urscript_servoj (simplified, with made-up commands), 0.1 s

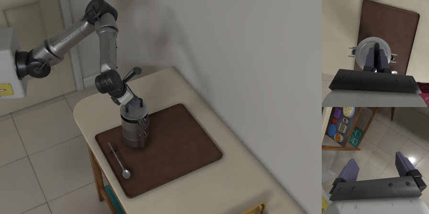R joints 78 22 -54 98 -95 88 11, 542 -8 198, 15 53 -83, 88 -46 -14, 94. L joints 3 129 -14 107 -84 88 120, 340 620 230, -20 53 -83, 94 34 -1, 11. Torso joints 169. Base. Camera 1509 548 1372, -70 11 -71, 15 99 0
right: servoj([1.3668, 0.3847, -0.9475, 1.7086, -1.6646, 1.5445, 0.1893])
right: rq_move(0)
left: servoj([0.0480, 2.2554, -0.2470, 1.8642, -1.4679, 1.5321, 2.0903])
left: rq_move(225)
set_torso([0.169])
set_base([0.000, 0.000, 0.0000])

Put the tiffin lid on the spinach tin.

left: servoj([0.0395, 2.2422, -0.2577, 1.8791, -1.4850, 1.5167, 2.1118])
left: rq_move(255)
set_base([0.000, 0.000, 0.0002])
